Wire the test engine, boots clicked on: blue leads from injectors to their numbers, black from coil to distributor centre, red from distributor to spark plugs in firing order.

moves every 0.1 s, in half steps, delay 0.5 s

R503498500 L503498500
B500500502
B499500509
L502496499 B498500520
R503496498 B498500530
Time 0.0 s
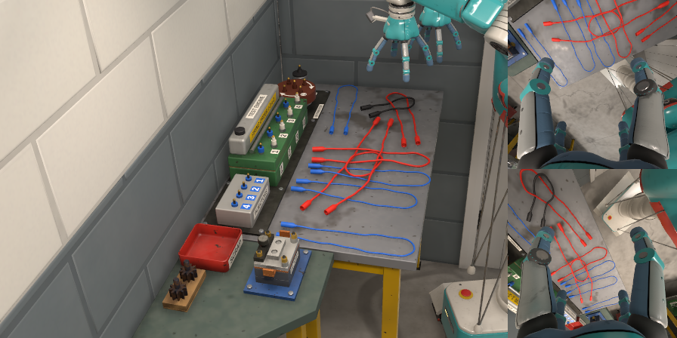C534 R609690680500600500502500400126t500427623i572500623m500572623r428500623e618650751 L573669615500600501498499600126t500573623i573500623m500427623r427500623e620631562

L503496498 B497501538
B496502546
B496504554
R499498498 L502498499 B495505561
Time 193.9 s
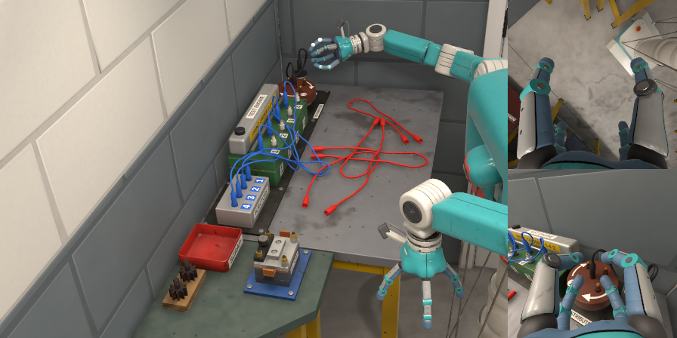C534 R529718745402517485501570571039t500474623i526500623m500526623r473500623e631711701 L557720471500600500504500600126t500573623i573500623m500427623r427500623e604654418

R494494489513494500500
R489492483518490501500
R486490475524488499500e495488504
R484488469532486499500e499480506
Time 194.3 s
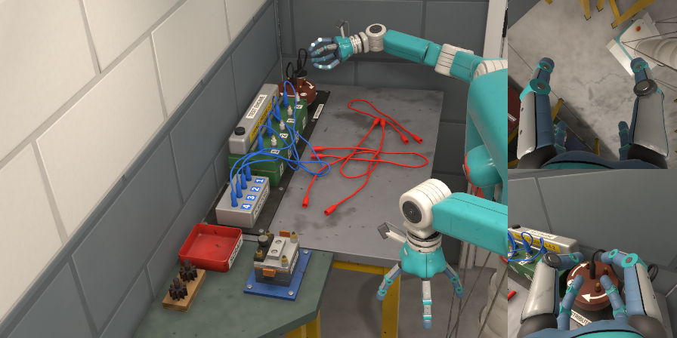C534 R529718745402517485501570571039t500474623i526500623m500526623r473500623e631711701 L557720471500600500504500600126t500573623i573500623m500427623r427500623e604654418

R482488463538482501500e498480504
R480488460544478502500e492480503
R481490455548474501500e492478503
R481490449554472502500e495476504
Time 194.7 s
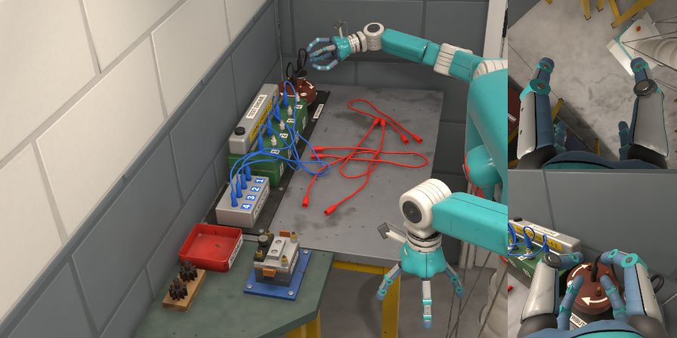C534 R527717742403519482497562579039t500474623i526500623m500526623r473500623e630711701 L557720471500600500504500600126t500573623i573500623m500427623r427500623e604654418

R483494445560468502500e491476504
R484496442562464503500e492468503
R487500440564460504500e492466503
R492504440566458508500e495466504
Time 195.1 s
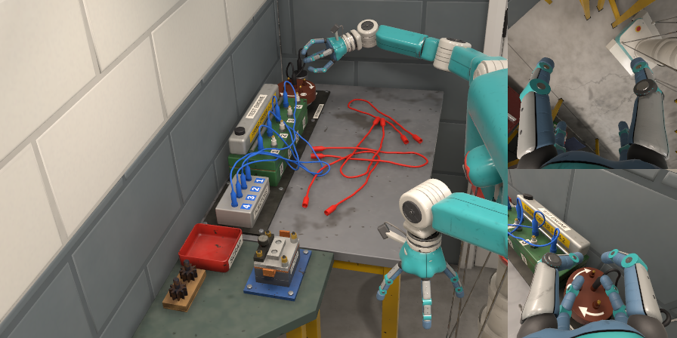C534 R523715734406525475485535592039t500474623i526500623m500526623r473500623e629707702 L557720471500600500504500600126t500573623i573500623m500427623r427500623e604654418

R497510440569454508500e497464502
R504514439569450508500e498466501
R509518443569446508500e496466501
R517522447569442508500e497460500 Le500500500
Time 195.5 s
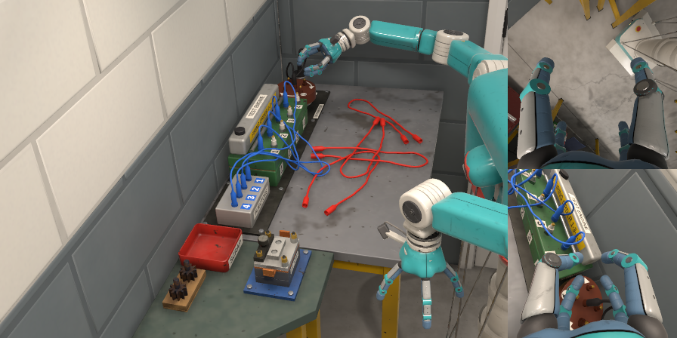C534 R519715722413537467461492592039t500474623i526500623m500526623r473500623e628701703 L557720471500600500504500600126t500573623i573500623m500427623r427500623e604654418

R525528451567440509500e500460500
R532528456564436509500e503456498
R538532461562434508500e503460498
R543534465557432509500e505460496
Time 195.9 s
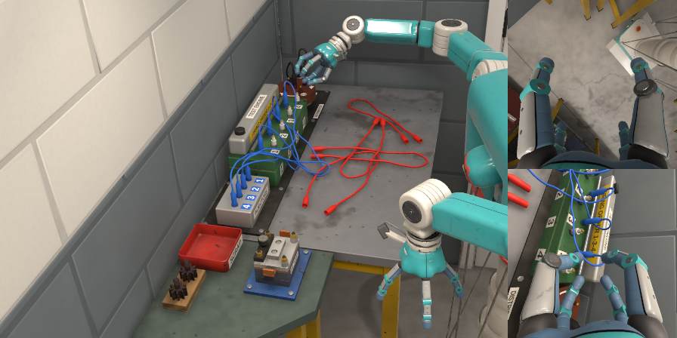C534 R519718708424551460436449557039t500474623i526500623m500526623r473500623e627693703 L557720471500600500504500600126t500573623i573500623m500427623r427500623e604654418

R550534470553430507500e506460495
R557534476550430507500e511460494
R563534480545430506500e512460493
R566534485541430504500e514460492
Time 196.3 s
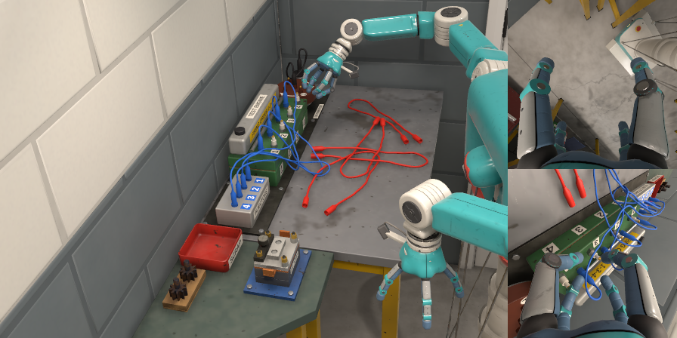C534 R525725698439568459428431492039t500474623i526500623m500526623r473500623e627684703 L557720471500600500504500600126t500573623i573500623m500427623r427500623e604654418

R569528488535430503500
R571526491530432503500
R574526494526434501500
R574522494521438501500
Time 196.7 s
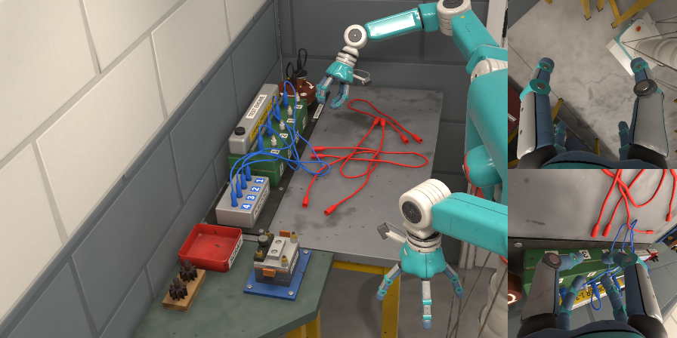C534 R536734692456581462452443434039t500474623i526500623m500526623r473500623e629675702 L557720471500600500504500600126t500573623i573500623m500427623r427500623e604654418

R572518496518440501500e517470489
R570516497516442501500e518476491
R566512495510446500500e518478491
R566512495507452500500e517478489
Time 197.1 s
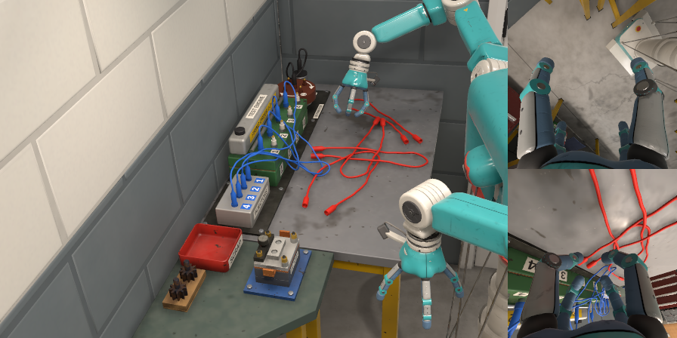C534 R552741689473590465495463407039t500474623i526500623m500526623r473500623e632667700 L557720471500600500504500600126t500573623i573500623m500427623r427500623e604654418

R561508494506456501500e517480489
R556506495503460500500
R549504495500464500500
R544502495500468500500
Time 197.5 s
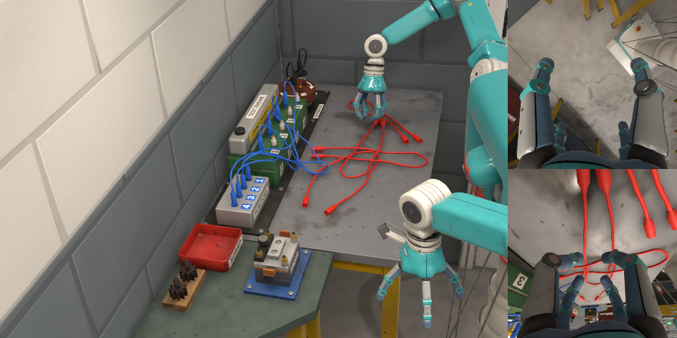C534 R567746689487594469536475410039t500474623i526500623m500526623r473500623e636660698 L557720471500600500504500600126t500573623i573500623m500427623r427500623e604654418

R538502494500474500500
R534500495500478500500
R528500497500482500500
R519500498500488500500
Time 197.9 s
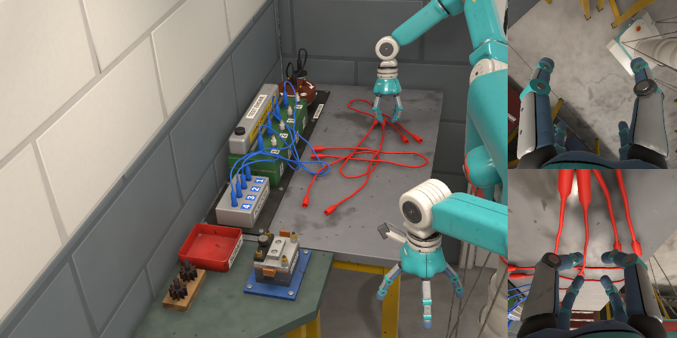C534 R580748687497595470563478426039t500474623i526500623m500526623r473500623e640655695 L557720471500600500504500600126t500573623i573500623m500427623r427500623e604654418

R510498497498492501500
R506498498
hold
hold
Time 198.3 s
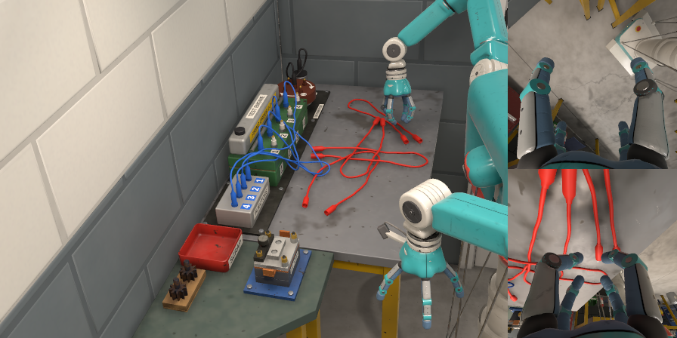C534 R588749686503595470576479439039t500474623i526500623m500526623r473500623e642652694 L557720471500600500504500600126t500573623i573500623m500427623r427500623e604654418

hold
R502510493
R504522485500500497500
R507526482
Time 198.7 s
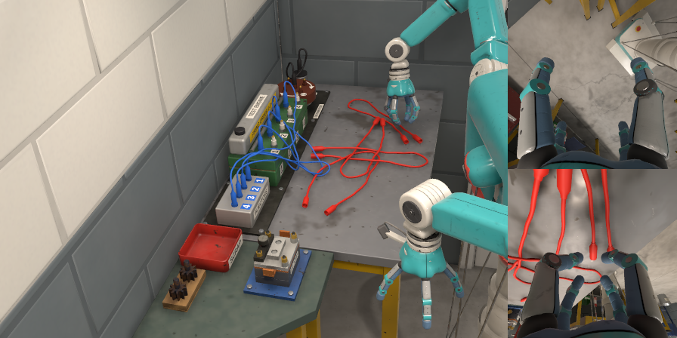C534 R591749686504595469579479443039t500474623i526500623m500526623r473500623e643651693 L557720471500600500504500600126t500573623i573500623m500427623r427500623e604654418

R505526484
R505532486
R503534490
R501528494
R500520497
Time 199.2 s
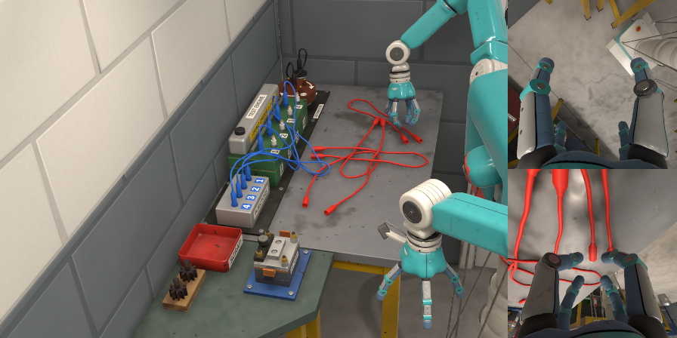C534 R591752684505595470579478443039t500474623i526500623m500526623r473500623e642653694 L557720471500600500504500600126t500573623i573500623m500427623r427500623e604654418

R500510513
R498502527
R499502521
R500504507
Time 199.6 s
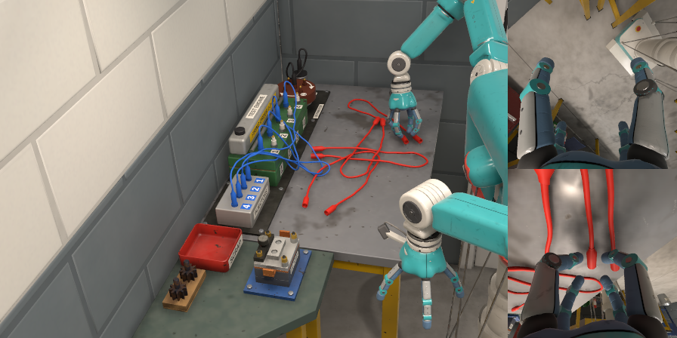C534 R592759681505595469579477443039t500474623i526500623m500526623r473500623e640656696 L557720471500600500504500600126t500573623i573500623m500427623r427500623e604654418

Rt500498501
Rt500497502i501500501
hold
Rt500496502
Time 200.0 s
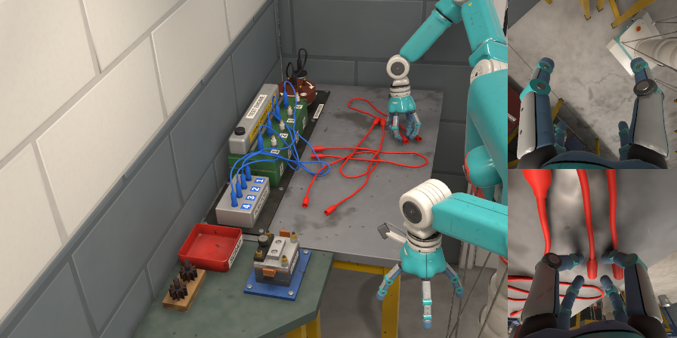C534 R591762684505595470579478443038t500475622i526500623m500526623r473500623e639659697 L557720471500600501504499600126t500573623i573500623m500427623r427500623e604654418

Rt500495502i502500501
Rt500503501i496500500m500496500r504500500
R501506502
R501510502t500504500i495500500m500496500r504500500
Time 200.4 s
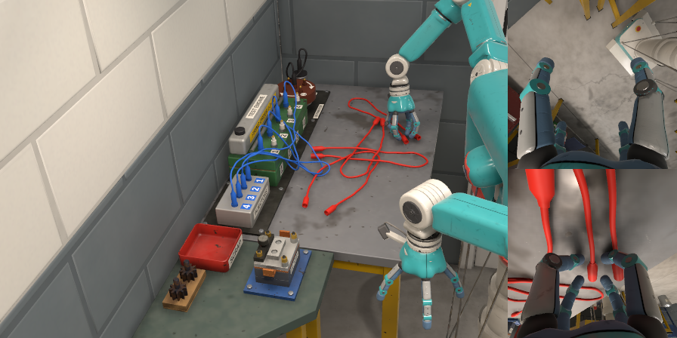C534 R591762685505595470579478443037t500476622i525500623m500526623r473500623e639659697 L557720471500600501504499600126t500573623i573500623m500427623r427500623e604654418

Rt500504500i496500500m500496500r504500500
Rt500503501i496500501m500496501r504500501
R505506496t500502501i497500501m500496500r504500500
Rt500502501i497500501m500495500r505500500
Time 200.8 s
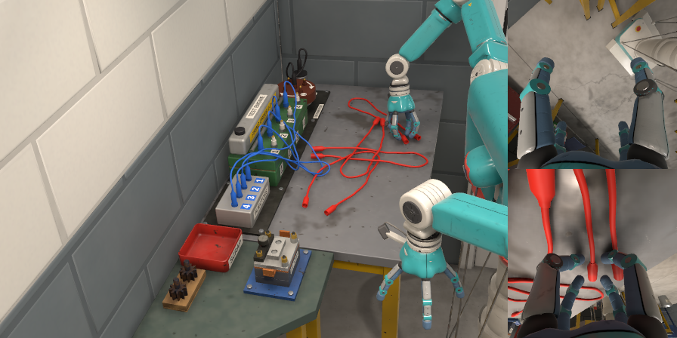C534 R591762685504595470579478443036t500477623i525500623m500526623r474500623e639659697 L557720471500600501504499600126t500573623i573500623m500427623r427500623e604654418

Rt500503501i497500501m500494500r506500500
Ri496500501
Rt500497501i501500501m500500499r505500500
Rt500504498i492500497m500490496r509500496
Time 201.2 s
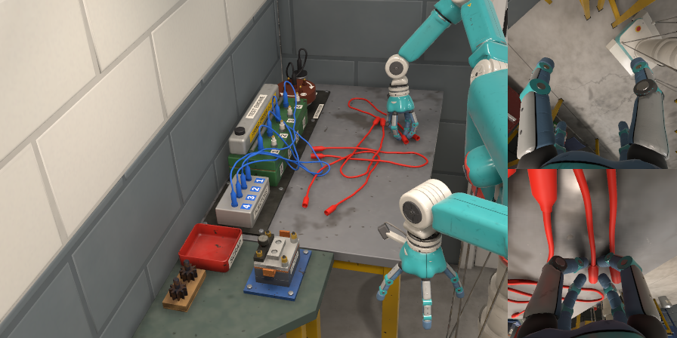C534 R591763685504595470579479443024t500484622i518500622m500521623r478500623e638659697 L557720471500600500504500600126t500573623i573500623m500427623r427500623e604654418

Rt500513493i481500489m500478488r521500488
Rt500520488i471500480m500468480r530500479
Rt500520487i471500479m500468478r531500478
hold
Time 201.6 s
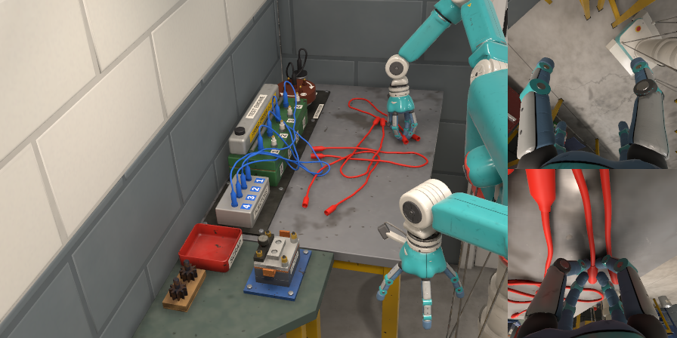C534 R591763685505595470579478443016t500487623i514500623m500517624r483500624e638659697 L557720471500600500504499600126t500573623i573500623m500427623r427500623e604654418

Rm500468477
hold
R502500499
R502488499
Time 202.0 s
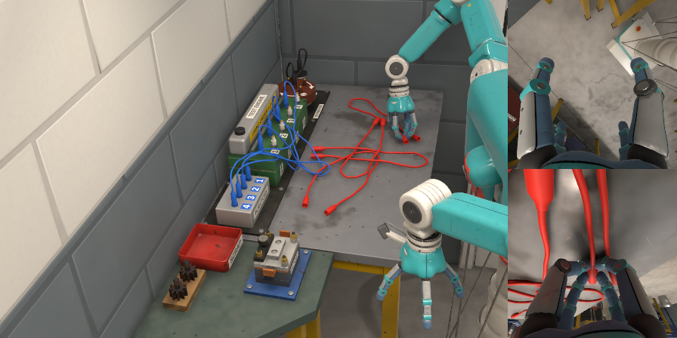C534 R591763685505595470579478443014t500489622i512500622m500516623r484500623e638659697 L557720471500600500504500600126t500573623i573500623m500427623r427500623e604654418

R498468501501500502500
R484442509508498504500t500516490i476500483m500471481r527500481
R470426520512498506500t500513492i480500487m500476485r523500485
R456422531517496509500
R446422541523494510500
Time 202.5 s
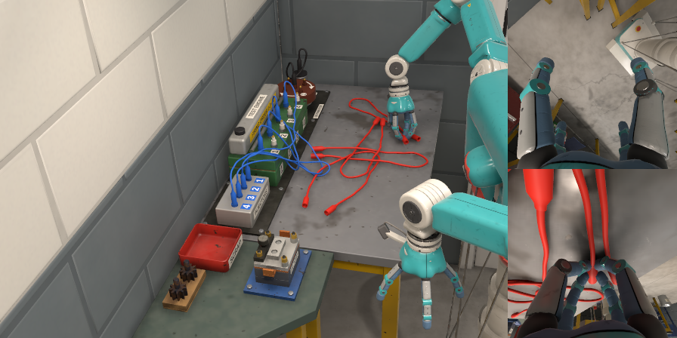C534 R591763685505595470579478443013t500490622i511500622m500516623r484500624e638660697 L557720471500600500504500600126t500573623i573500623m500427623r427500623e604654418

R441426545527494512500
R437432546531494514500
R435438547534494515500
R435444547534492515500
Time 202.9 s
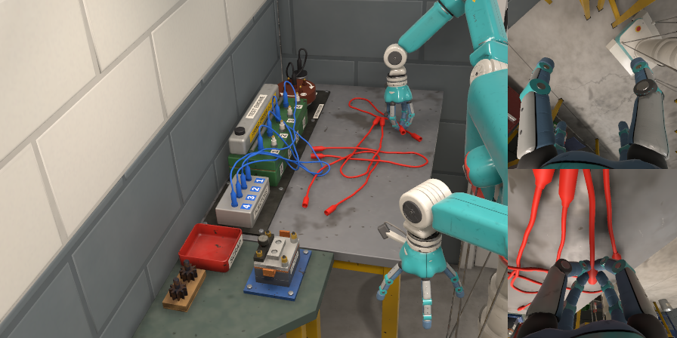C534 R588752687503597474580483443013t500490622i511500622m500516623r484500623e641654695 L557720471500600500504500600126t500573623i573500623m500427623r427500623e604654418

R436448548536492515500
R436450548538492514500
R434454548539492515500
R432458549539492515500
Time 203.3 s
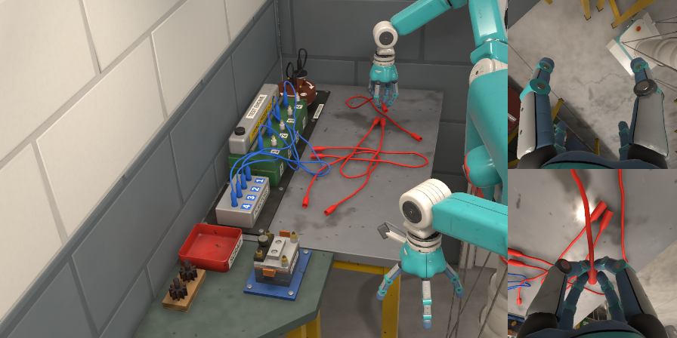C534 R575737697495600494583501445013t500490622i511500622m500516623r484500623e642651693 L557720471500600500504500600126t500573623i573500623m500427623r427500623e604654418

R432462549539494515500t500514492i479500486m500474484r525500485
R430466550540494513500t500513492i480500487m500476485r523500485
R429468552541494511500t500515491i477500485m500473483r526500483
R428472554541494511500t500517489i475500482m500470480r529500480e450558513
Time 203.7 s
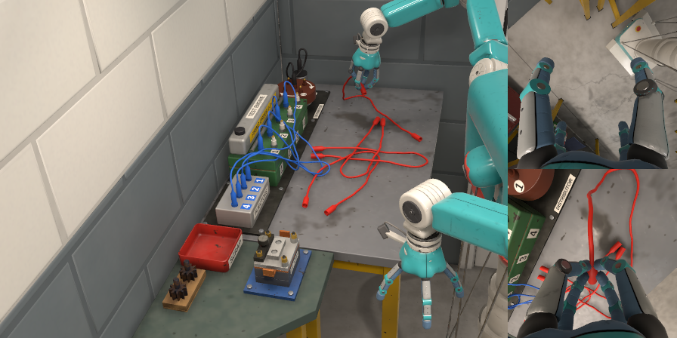C534 R560725708484597520585524453013t500490622i511500622m500516623r484500623e639654695 L557720471500600500504500600126t500573623i573500623m500427623r427500623e604654418

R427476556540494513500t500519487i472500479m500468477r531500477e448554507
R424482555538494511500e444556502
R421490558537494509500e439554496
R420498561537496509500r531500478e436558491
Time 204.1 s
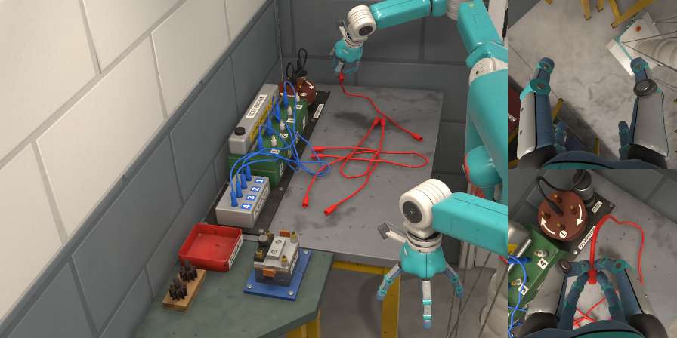C534 R545717720473585545583544467013t500490622i511500622m500516623r484500623e632664699 L557720471500600500504499600126t500573623i573500623m500427623r427500623e605654418

R420510561534496509500e431556485
R424524558529496508500e430556478
R436542548525498506500
R455552537519498505500
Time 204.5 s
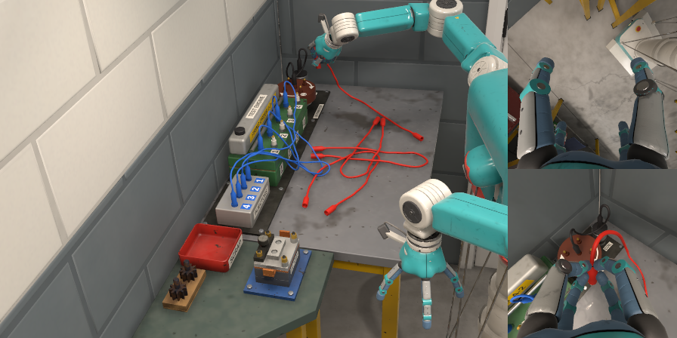C534 R528712732464566566580558486013t500490621i511500622m500516623r484500623e620677701 L557720471500600501504499600126t500573623i573500623m500427623r427500623e604654418

R476550521512498503500
R493540510
R505522506503500500500t500515491i477500484m500472482r527500482
R511510504t500512493i481500488m500476486r523500486
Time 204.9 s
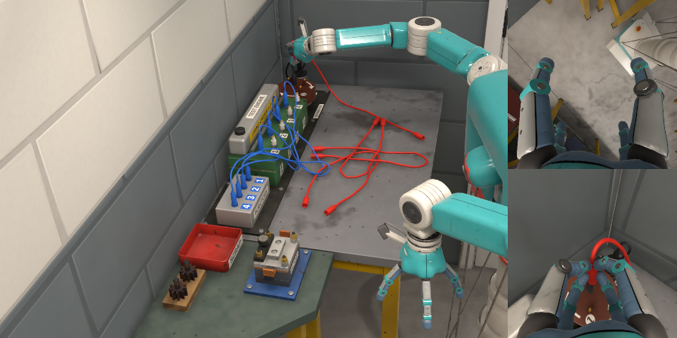C534 R511714745459546579577564502012t500490621i511500622m500516623r485500623e605690698 L557720471500600500504500600126t500573623i573500623m500427623r427500623e605654418

R514504505
R515500506
hold
hold
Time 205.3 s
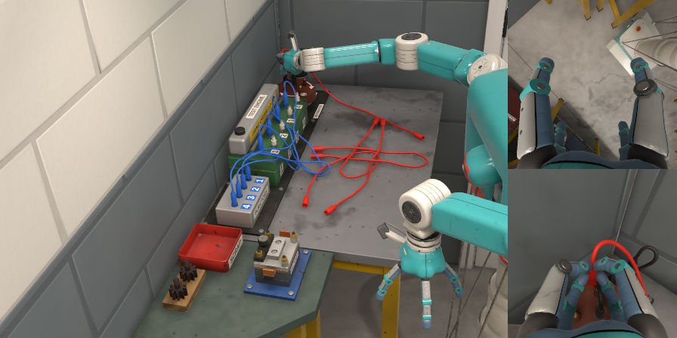C534 R504724751458537583576565509012t500491621i510500622m500516623r485500623e598698694 L557720471500600500504500600126t500573623i573500623m500427623r427500623e604654418

R503498500
hold
R503500500501500502500
R505506494509500506500
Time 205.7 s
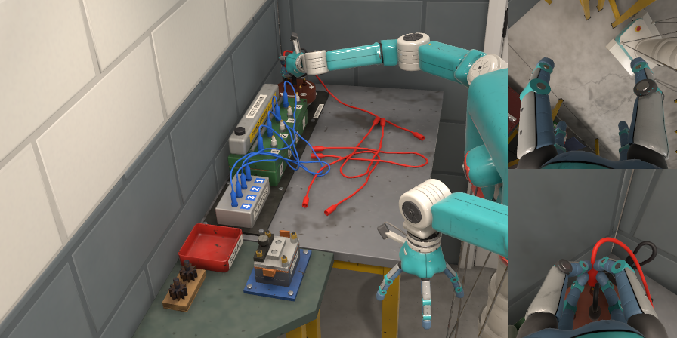C534 R506725752458537583575565510012t500490622i511500622m500516623r485500623e600698695 L557720471500600500504500600126t500573623i573500623m500427623r427500623e604654418

R506512488516500511500
R506516491t500514491i479500486m500474484r525500484
R502520496t500516490i477500484m500472482r527500482
R500518500t500518488i474500481m500469479r530500479
R501524502500500500500i473500479m500468477r531500477
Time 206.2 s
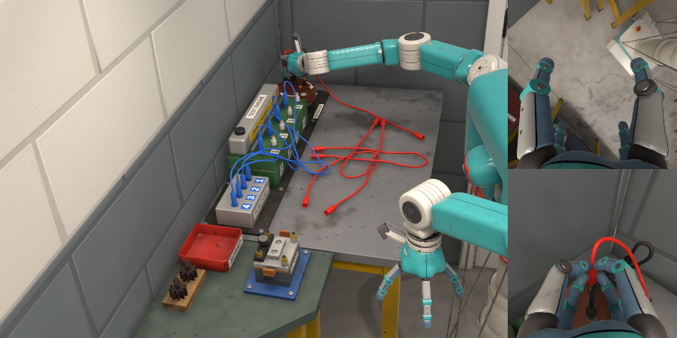C534 R507725752458535583575566510012t500490622i511500622m500516623r485500623e600698695 L557720471500600500504500600126t500573623i573500623m500427623r427500623e604654418

R501532502
R500538500r531500478
R498540501
hold
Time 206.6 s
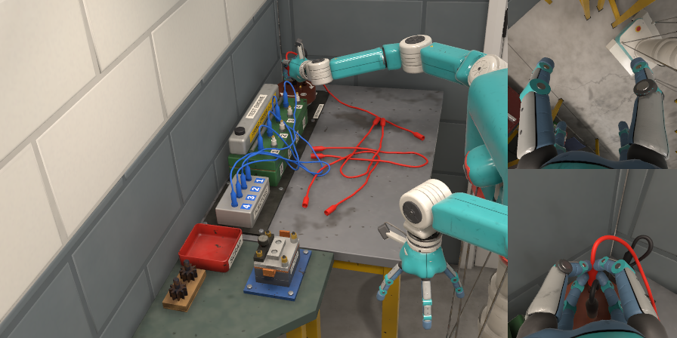C534 R508727750456527586572568515012t500490622i511500622m500516623r485500623e602700695 L557720471500600501504499600126t500573623i573500623m500427623r427500623e604654418

hold
R497536500
R497524500
R497508500
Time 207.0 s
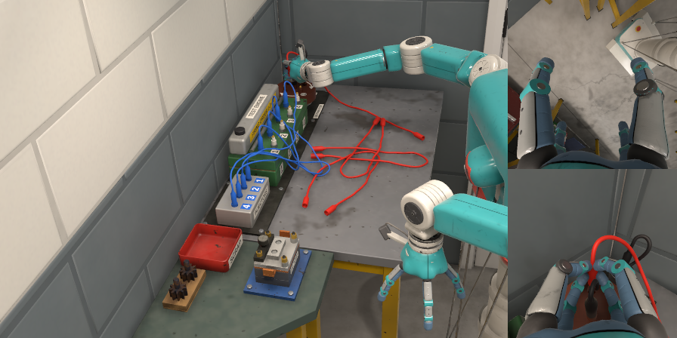C534 R508728751456525586571569516012t500491621i510500622m500516623r485500623e602701695 L558720470500600501504499600126t500573623i573500623m500427623r427500623e604654418

R497492500
R497480500
R500478500
Rt500513492i480500487m500475485r524500485
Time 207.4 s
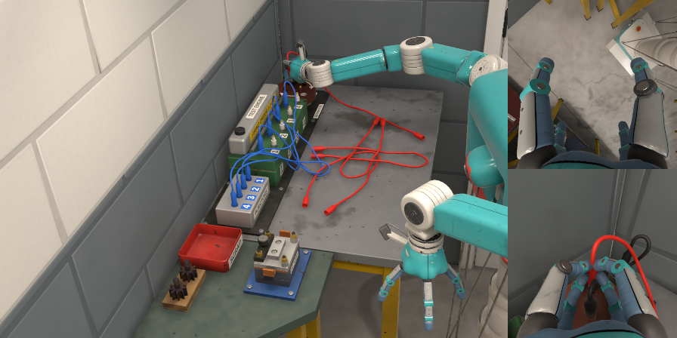C534 R508728751456525586571569516012t500491621i510500622m500516623r485500623e602701695 L558720470500600501504499600126t500573623i573500623m500427623r427500623e604654418

Rt500512493i481500488r523500486
hold
hold
hold
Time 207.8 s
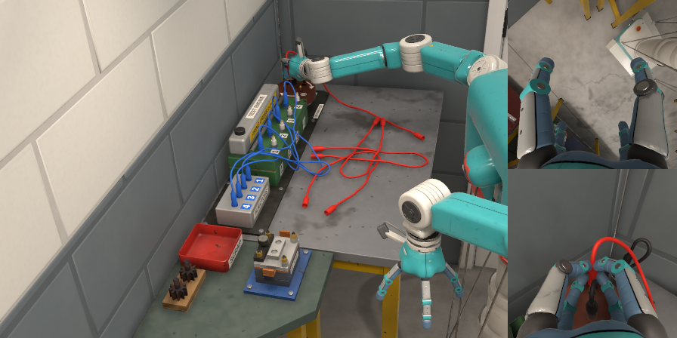C534 R507725751456528586572568515012t500491621i510500622m500516623r485500623e602700696 L557720471500600500504500600126t500573623i573500623m500427623r427500623e604654418

R500476500
R497452500
R496440498
R492442496
R480456490
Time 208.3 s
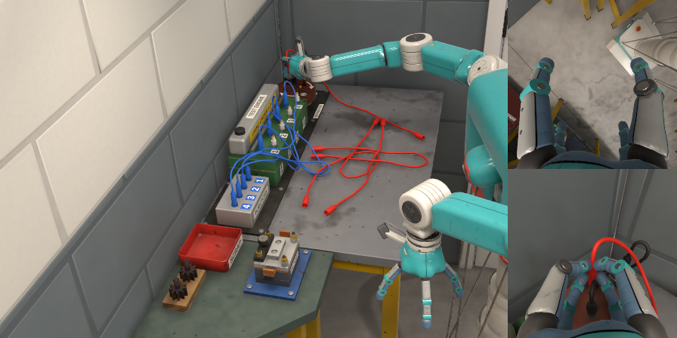C534 R508725751456528586572568515012t500490622i511500622m500516623r484500623e602699696 L557720471500600500504500600126t500573623i573500623m500427623r427500623e604654418

R471474485
R465498481
R469516483
R482530489
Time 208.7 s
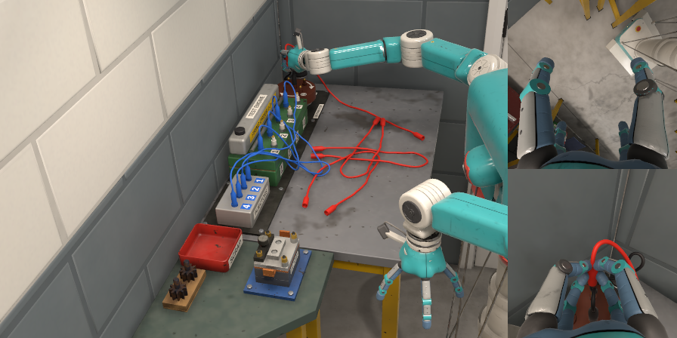C534 R507717750456528586572568515012t500490622i511500622m500516623r485500623e602696696 L557720471500600500504500600126t500573623i573500623m500427623r427500623e604654418

R495534496
R508526504
R517512509
R522502513
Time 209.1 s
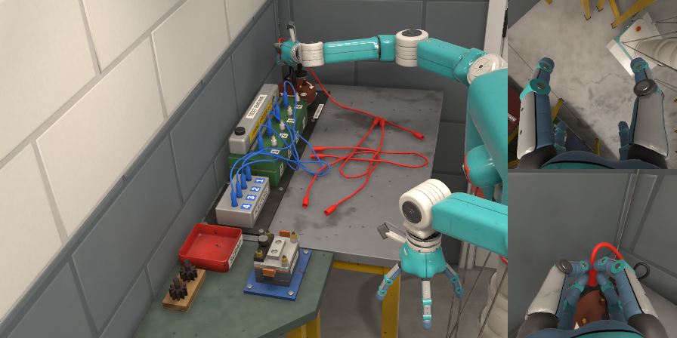C534 R501712747456528586572568515012t500490622i511500622m500516623r485500623e597695694 L557720471500600500504500600126t500573623i573500623m500427623r427500623e604654418

R524502515
R525510516t500515491i478500485m500473483r526500483
R525516516t500517489i475500482m500470480r529500480
R523522517t500519487i473500479m500468477r531500477
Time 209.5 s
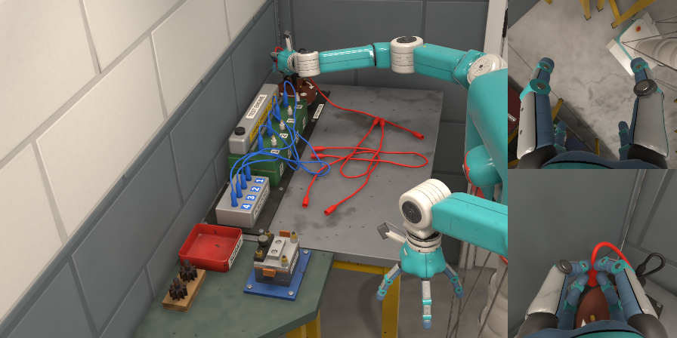C534 R499719746456528586572568515012t500490622i511500622m500516623r485500623e594698692 L557720471500600500504500600126t500573623i573500623m500427623r427500623e604654418

R521524517
R516520515r532500477
R510516510
hold
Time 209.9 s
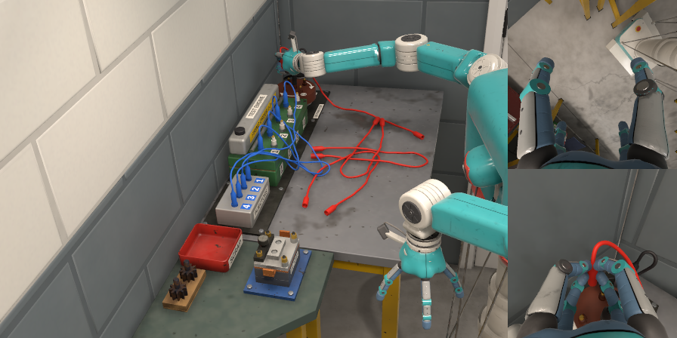C534 R503720749456528585571568515012t500490622i511500622m500516624r484500623e598698694 L557720471500600501504499600126t500573623i573500623m500427623r427500623e604654418

Rt500516490i476500483m500470480r529500481
Rt500512493i481500488m500475485r524500486
hold
R503496500t500513492
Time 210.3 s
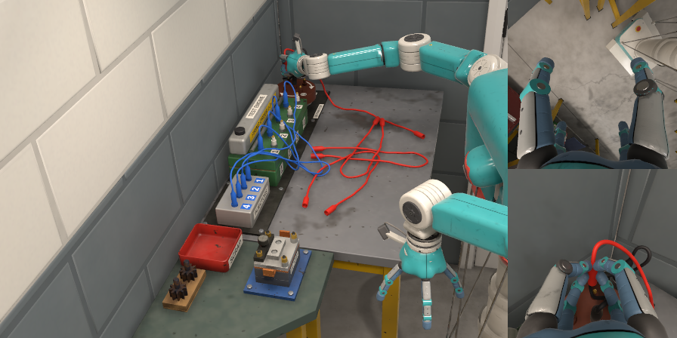C534 R506723751457528586572568514011t500491621i510500622m500516624r484500623e601699695 L557720471500600501504499600126t500573623i573500623m500427623r427500623e604654418

R506484501500506500500i480500487r524500485
R510474500500512500500
R516474501500518500500
R520484503500524500500
R518494501500526500500
